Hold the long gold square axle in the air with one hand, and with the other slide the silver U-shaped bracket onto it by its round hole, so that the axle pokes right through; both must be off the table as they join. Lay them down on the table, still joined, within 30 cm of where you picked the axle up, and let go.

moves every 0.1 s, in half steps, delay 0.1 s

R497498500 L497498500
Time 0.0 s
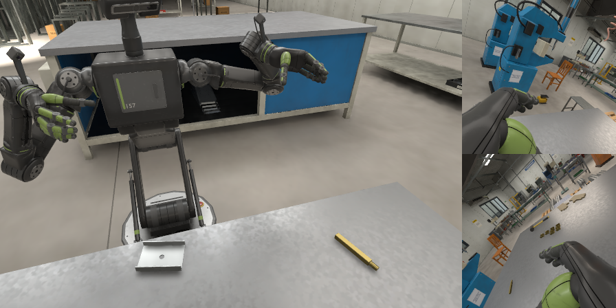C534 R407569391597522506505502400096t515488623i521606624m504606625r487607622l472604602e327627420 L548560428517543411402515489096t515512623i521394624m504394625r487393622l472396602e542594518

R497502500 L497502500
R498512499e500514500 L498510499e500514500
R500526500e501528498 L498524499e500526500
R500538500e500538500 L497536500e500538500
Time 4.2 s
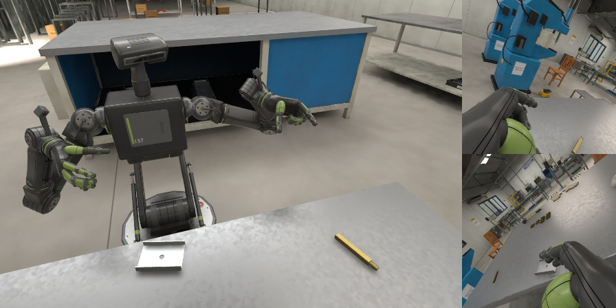C534 R407606391597522506505502400096t515488623i521606624m504606625r487607622l472604602e327664420 L548598427516544412402515489063t515507624i516400625m506457574r490460566l478461560e542638510

L518520445510494506500t500488500i500513500e512452484
L522526437513494506500t500487500i500513500e506486450
L523528430515496507500t500487500i500513500e500506423
L524530423518494507500t500488500i500512500e496508412
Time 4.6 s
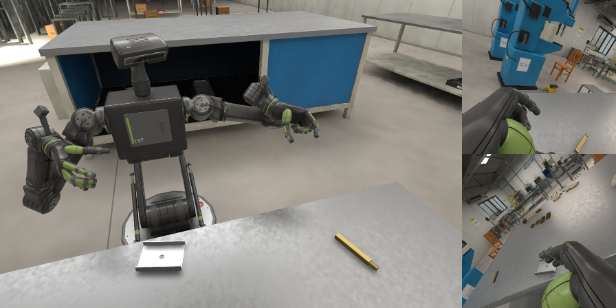C534 R407606391597522506505502400096t515488623i521606624m504606625r487607622l472604602e327664420 L552602418518550415402512487042t515493624i516415625m506457574r490460566l478461560e544630505

L525534416519492508500t500490500i500505500e490510407
L524536410519492508500t500499500i500504500
L526536409519492508500t500498500i499502500
L527536410519494508500t500498499i500504499
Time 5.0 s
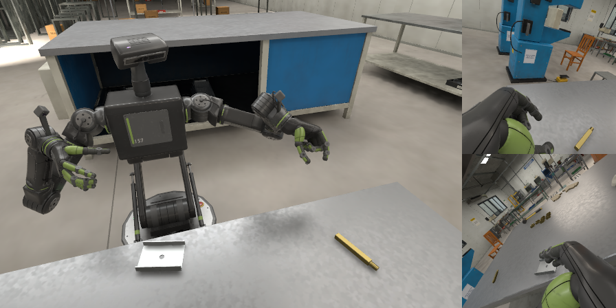C534 R407606391597522506505503400096t515488623i521606624m504606625r487607622l472604602e327664420 L558610398518564425402507483022t515479624i516427625m506457574r490460566l478461560e542632485

L529536411519492508500t501484496i501516496m500499498r500500498l501500498
L529538411519492508500t500495499i500505499m500499500r500501500l501500499
L530538410519492508500t501486497i502513497m500500498r500500498l500500498
L529542414518492507500t499507502i499491502m500500502r500500501l500500501
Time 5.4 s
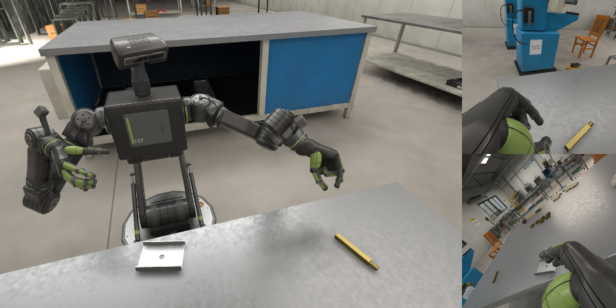C534 R407607391597522506505503400096t515488623i521606624m504606625r487607622l472604602e327664420 L565619378517576437402503478008t516470622i516438623m506456573r490460565l479461559e534630464

L527548420515494507500
L522554432510494506500
L516556451507496504500i499496501
L510550469504498501500
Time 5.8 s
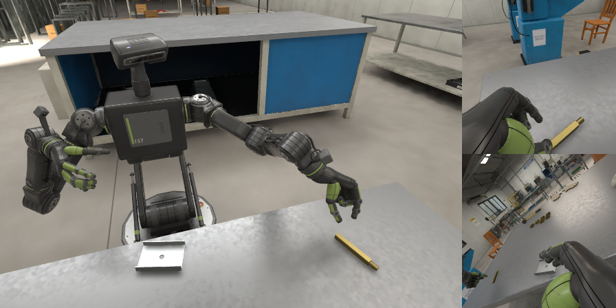C534 R407607391597522506505503400096t515488623i521606624m504606625r487607622l472604602e327664420 L570629360515584447403500474017t515476624i515430625m506456575r490460566l479461559e523623447

L507538485
L502526494
hold
hold
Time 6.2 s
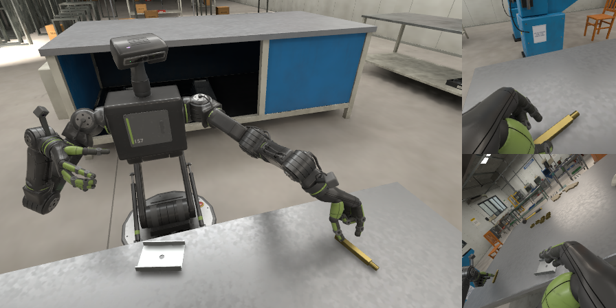C534 R407607391597522506505503400096t515488623i521606624m504606625r487607622l472604602e327664420 L572637356515585449404501473019t515477624i515429625m506456575r490460566l479461560e518623443

hold
hold
hold
L500496503
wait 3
L496500505
L492504512
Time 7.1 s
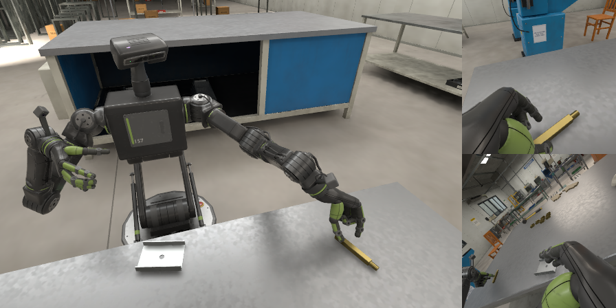C534 R407607391597522506505503400096t515488623i521606624m504606625r487607622l472604602e327664420 L572638356515585449404500473019t515477624i515429625m506456575r490460566l479461560e519623443

L493512515
L495518512502500501500
L496520507
L497518503
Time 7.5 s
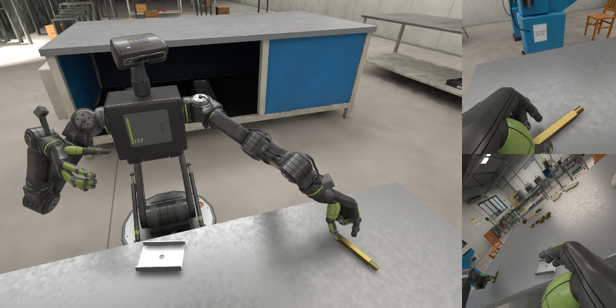C534 R407607391597522506505503400096t515488623i521606624m504606625r487607622l472604602e327664420 L571641358514585449404500473019t515477624i515429625m506456575r490460566l479461560e520627446

L499516502
L499512502
L499510502
L499508502
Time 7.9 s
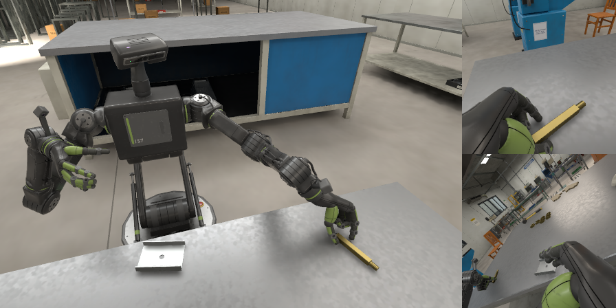C534 R407606391597522506505503400096t515488623i521606624m504606625r487607622l472604602e327664420 L571644358514585449404500473019t515477624i515429625m506456575r490460566l479461560e521629447

hold
L502506501t499501501
hold
Lt499501501
L500504500
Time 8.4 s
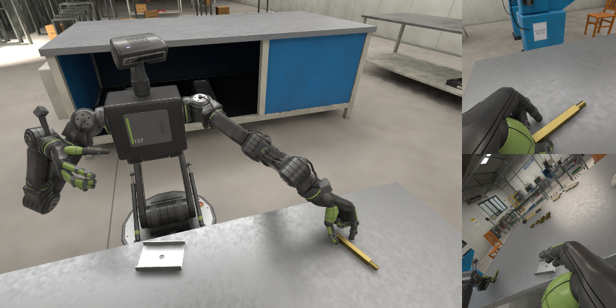C534 R407607391597522506505503400096t515488623i521606624m504606625r487607622l472604602e327664420 L571644358514585449404500473019t516477625i515429625m506456575r490460566l479461560e521629447

Lt498502500
hold
L500504500500500500500
hold
Lt498502500
hold
Lt499495500i500505500
hold
Lt499494500i500506500
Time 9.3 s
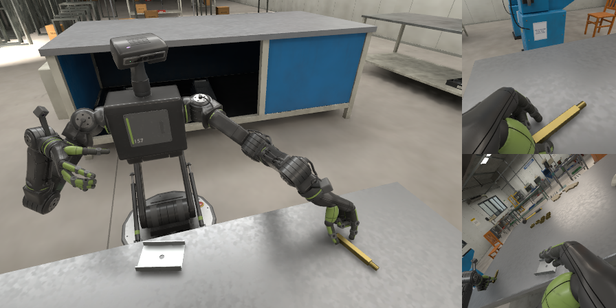C534 R407607391597522506505503400096t515488623i521606624m504606625r487607622l472604602e327664420 L571644358514585449404500473019t516477625i515430626m506456575r490460566l479461560e521629447

Lt499494500i500506500
Lt499494500i500506500
L499504502t499494500i501506500
Lt499493499i501506500
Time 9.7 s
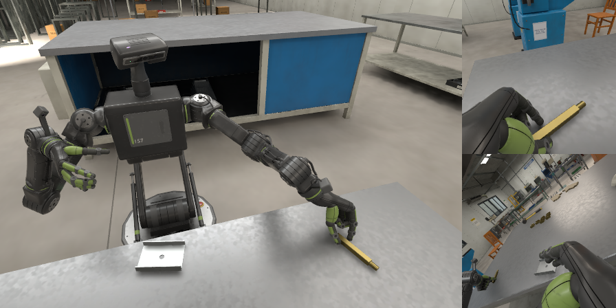C534 R407607391597522506505503400096t515488623i521606624m504606625r487607622l472604602e327664420 L571644358514585449404500473010t516471625i515437626m506456575r490460566l479461560e521629447

Lt499493499i501506500
L502504501t498495499
Lt499491497i501508497m500500499l500500499
Lt500484495i502514494m500500497r500500497l500500497
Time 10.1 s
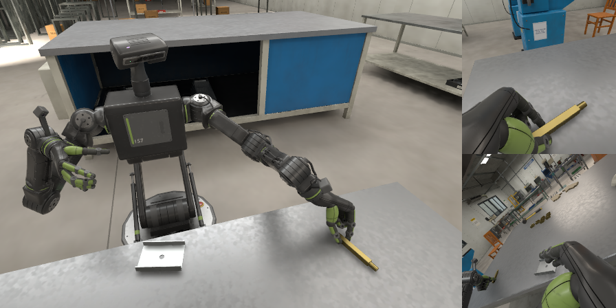C534 R407607391597522506505503400096t515488623i521606624m504606625r487607622l472604602e327664420 L571644358514585449404500473004t517468625i516442626m506456575r490460566l479461560e521629447

Lt501478492i503520491l501500497
Lm500500497r500500497
Lm500500497r500500497l501499498
Lm500500497l501500498
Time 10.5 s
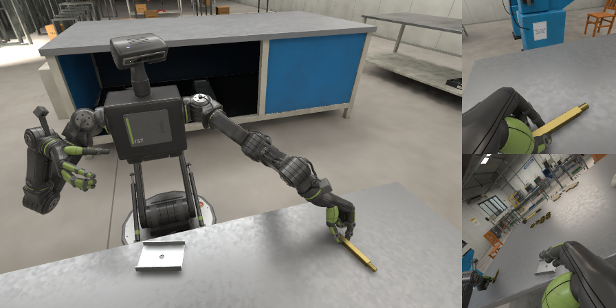C534 R407607391597522506505503400096t515488623i521606624m504606625r487607622l472604602e327664420 L570644358514585449404500473002t517467625i516443625m506456572r490460563l479461557e521629447

Lm500500497r500500497l500500498
Lm500500497r500500497l500500498
L500500503500504500500
L498492506500512500500m500500497r500499497l500499498
